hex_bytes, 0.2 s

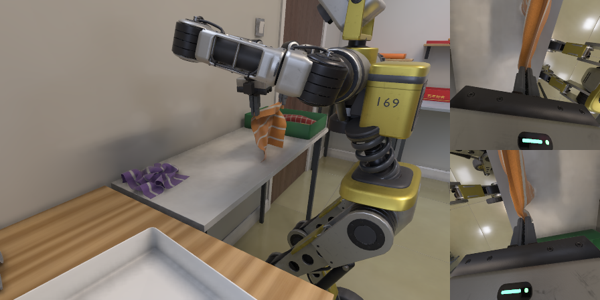R 240 216 1138, -10 98 -14, -81 0 58, 3. L 109 217 954, 11 98 14, 81 -1 -58, 3. Base. Camera 413, 0 35 94, 100 -1 0

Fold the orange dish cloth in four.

7DF8C88AD800800800FFF7DC72F8B3800800800F43800800800
